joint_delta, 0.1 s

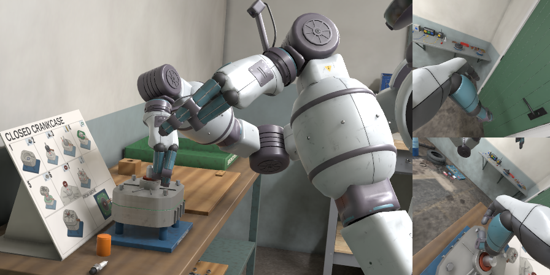R joints 88 13 -50 89 85 -92 -42, 680 133 1004, 0 1 -100, -30 96 1, 9, tips 24 37 133, 26 79 135, 9 54 93. L joints 37 55 33 139 25 -115 108, 532 589 1232, 79 5 -61, 9 -100 4, 68, tips 21 2 153, 21 -118 155, 9 -54 93. Torso joints 439. Base. Camera 272 1553 1380, 21 -96 -17, -97 -23 7

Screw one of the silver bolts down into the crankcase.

R495502499502498502498499t500500500i500501500m499500500 L500500500500500500500499t500499500i500500500m500500500 B500500500
